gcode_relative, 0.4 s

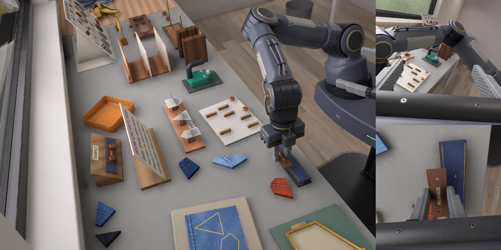R 507 -7 57, -1 1 -100, -98 22 1, 26. L 345 54 318, 22 -97 -7, -94 -23 24, 110. Camera 1012 494 826, -31 -68 -66, -85 51 -13

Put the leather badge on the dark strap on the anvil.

T1 G91 G1 X-22.3 Y9.8 Z-6.4 A0.0 B0.8 C0.1 S25.8
